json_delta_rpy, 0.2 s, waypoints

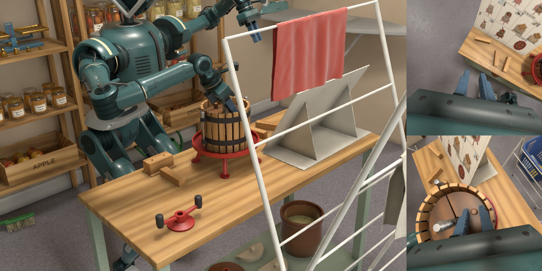R 516 -84 208, 29 44 -85, 84 -55 0, 23. L 357 411 323, 43 0 -90, -1 -100 0, 23. Base. Camera 1204 -1293 768, -51 75 -42, 84 54 -5

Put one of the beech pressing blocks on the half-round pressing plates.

{"right": {"position": {"x": -0.1, "y": -0.1, "z": 31.2}, "rotation": {"roll": 0.3, "pitch": -0.1, "yaw": 0.5}}, "left": {"rotation": {"roll": 0.3, "pitch": 0.4, "yaw": -0.8}}, "base": {"forward": -0.2, "left": -0.1, "turn_left": 0.0}}
